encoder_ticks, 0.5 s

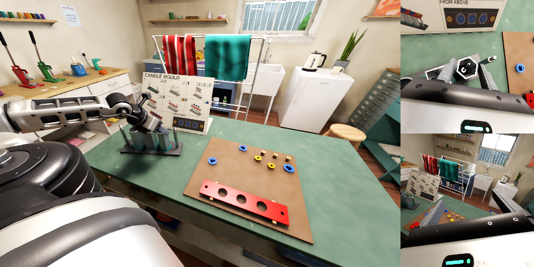R joints 53 57 -3 137 -101 64 3, 394 -161 457, 74 66 -7, 63 -66 40, 110. L joints 85 115 -97 123 -107 43 21, 351 494 116, 61 7 -79, 11 -99 0, 53. Torso joints 434. Base. Head 41 38. Camera 105 57 460, 60 52 -61, 66 -75 0
2652,2692,2018,3610,893,2773,2078,110,3019,3360,947,3449,827,2541,2289,53,434,0,0,2048,2517,2475

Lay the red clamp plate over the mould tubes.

2651,2692,2019,3610,894,2773,2078,110,3025,3369,1006,3459,873,2596,2271,50,433,0,0,2048,2515,2475
